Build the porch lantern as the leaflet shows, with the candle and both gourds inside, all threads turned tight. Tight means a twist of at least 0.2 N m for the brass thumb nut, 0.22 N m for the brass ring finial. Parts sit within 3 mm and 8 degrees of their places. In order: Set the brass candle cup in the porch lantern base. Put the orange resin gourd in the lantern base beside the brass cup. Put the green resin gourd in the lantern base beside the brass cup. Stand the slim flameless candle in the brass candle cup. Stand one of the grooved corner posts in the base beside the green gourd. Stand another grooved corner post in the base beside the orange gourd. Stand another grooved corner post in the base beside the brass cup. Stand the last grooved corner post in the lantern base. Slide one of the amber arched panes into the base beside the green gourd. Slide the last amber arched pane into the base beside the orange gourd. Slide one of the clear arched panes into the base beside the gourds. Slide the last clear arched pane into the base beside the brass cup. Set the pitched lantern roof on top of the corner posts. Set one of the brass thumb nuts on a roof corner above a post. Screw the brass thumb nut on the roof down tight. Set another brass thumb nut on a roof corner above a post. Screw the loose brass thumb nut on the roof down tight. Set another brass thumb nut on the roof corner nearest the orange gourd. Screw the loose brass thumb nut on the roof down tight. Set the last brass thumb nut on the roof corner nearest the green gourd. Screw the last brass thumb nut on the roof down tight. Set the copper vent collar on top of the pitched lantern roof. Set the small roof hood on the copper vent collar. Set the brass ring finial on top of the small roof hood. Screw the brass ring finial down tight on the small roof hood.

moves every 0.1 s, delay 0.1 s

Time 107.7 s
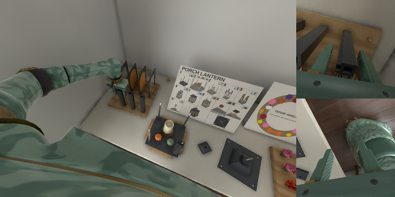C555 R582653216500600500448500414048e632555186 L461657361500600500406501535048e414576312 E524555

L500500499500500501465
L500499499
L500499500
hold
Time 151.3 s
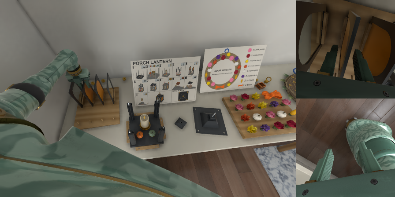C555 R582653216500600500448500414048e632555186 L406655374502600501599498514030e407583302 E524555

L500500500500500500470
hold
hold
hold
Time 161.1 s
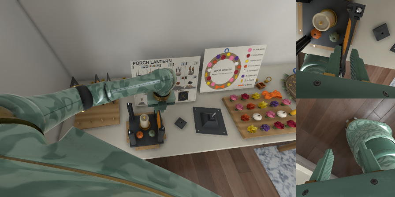C555 R582653216500600500448500414048e632554186 L515636321500600502599500510018e443592309 E524555

L454498527
L451499530
L450499530500499500505
L450500530
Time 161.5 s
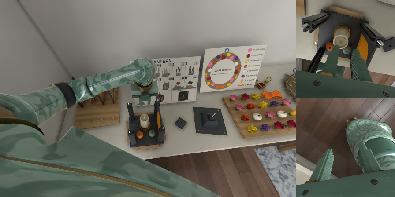C555 R582653216500600500448500414048e632554186 L496634333500600501599500511024e428589309 E524555

L450501530e468490492
L450502530500499500500e472491491
L450502529e475490492
L450503529501499501500
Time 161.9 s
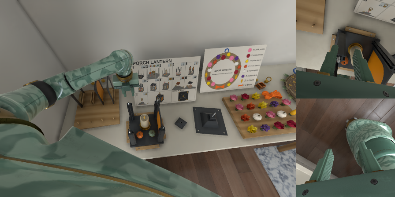C555 R582653216500600500448500414048e632554186 L475635345500600500599500513029e414584306 E524555

L451504529501499501500
L451505530
L450505530500499500500
L450505530
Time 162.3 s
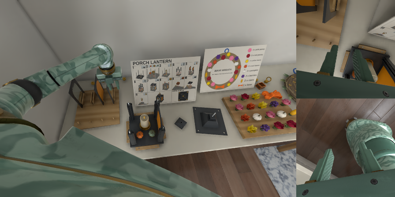C555 R582653216500600500448500414048e632555186 L457636356500600501599500514029e406580304 E524555

L451504530501499500500
L454504528501499500500
L457504526
L466503520
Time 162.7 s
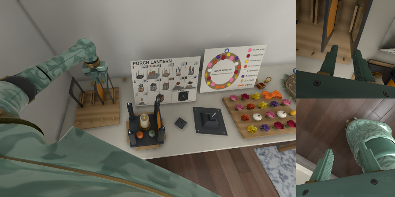C555 R582653216500600500448500414048e632555186 L434638370501600500599499515029e403577304 E524555

L477501514501499501500
L489501507
L496500503
hold
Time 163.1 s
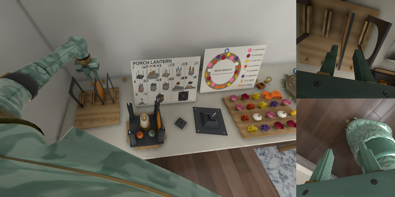C555 R582653216500600500448500414048e632555186 L423639376500600500599500516029e405576306 E524555

L500500499500500500500
L500500499
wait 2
L500503500
L500508500
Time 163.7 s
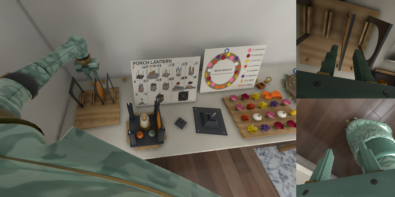C555 R582653216500600500448500414048e632555186 L423639376500600500599500516029e405576306 E524555

L501515500
L501520500500500499500
L501523499
L500523499501501499500
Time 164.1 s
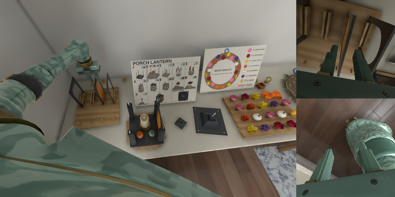C555 R582653216500600500448500414048e632555186 L423645377501600500599499516029e407578307 E524555

L500520499
L500515500
L501509500
hold
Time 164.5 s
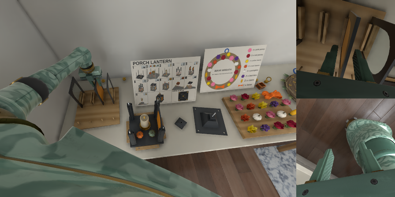C555 R582653216500600500448500414048e632555186 L423654376502600501599498515029e411581307 E524555

hold
L500499500500500500471
hold
hold
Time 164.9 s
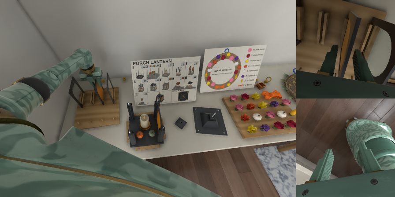C555 R582653216500600500448500414048e632555186 L423654376502600501599498515028e411581307 E524555

hold
hold
hold
L500492500
L500483500
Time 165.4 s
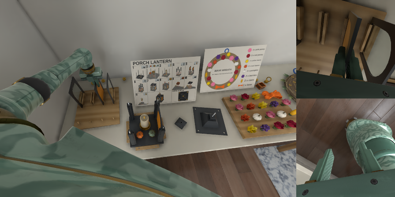C555 R582653216500600500448500414048e632555186 L423654376502600501599498515004e411581307 E524555

L500471500
L502463498
L507454492
L514449485
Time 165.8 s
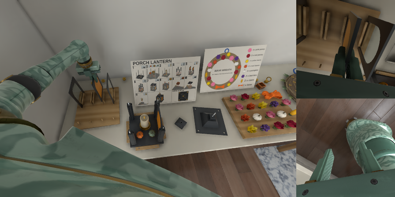C555 R582653216500600500448500414048e632555186 L424642376501600501599499515004e406578306 E524555

L518447481
L520449479
L522451477
L525453473498501499500
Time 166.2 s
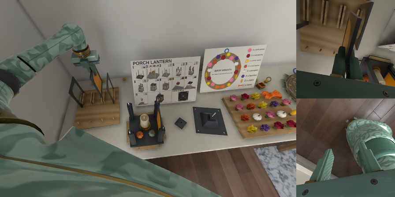C555 R582653216500600500448500414048e632555186 L431620368501600502599499515004e397569304 E524555

L529460468
L533469464499501500500
L537479460499501500500
L539486458
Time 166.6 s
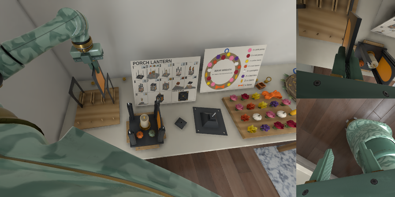C555 R582653216500600500448500414048e632555186 L444605354501600502599499514004e392561303 E524555

L540491457498501500500e508504507
L541492456
L541493457499501500500
L541493456499501500500
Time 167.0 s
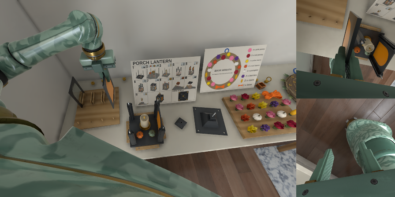C555 R582653216500600500448500414048e632554186 L460602337501600501599499513004e395561306 E524555

L539494458
L535496461499501500500
L528504470
L520513479
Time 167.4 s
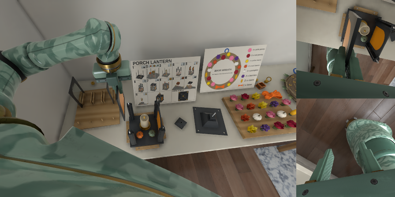C555 R582653216500600500448500414048e632554186 L475600320500600501599500511004e404562313 E524555

L510518489
L503517495e503517494
L500510499e501511495
hold
